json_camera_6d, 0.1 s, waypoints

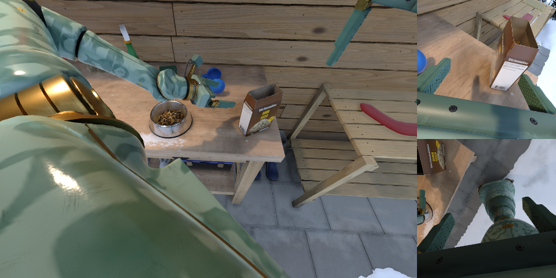R 241 -94 236, 0 58 81, 67 61 -43, 110. L 50 -159 581, 82 -6 57, 42 74 -52, 110. Camera 1432, 1 -58 -81
{"right": {"position": [0.241, -0.094, 0.236], "rotation": [0.746, -0.541, 0.389, 0.666, 0.608, -0.431], "gripper": 0.110}, "left": {"position": [0.050, -0.159, 0.581], "rotation": [0.396, -0.668, -0.629, 0.420, 0.742, -0.523], "gripper": 0.110}}

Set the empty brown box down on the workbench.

{"right": {"position": [0.240, -0.094, 0.236], "rotation": [0.746, -0.540, 0.390, 0.666, 0.608, -0.431], "gripper": 0.110}, "left": {"position": [0.050, -0.160, 0.581], "rotation": [0.395, -0.667, -0.631, 0.421, 0.742, -0.521], "gripper": 0.110}}
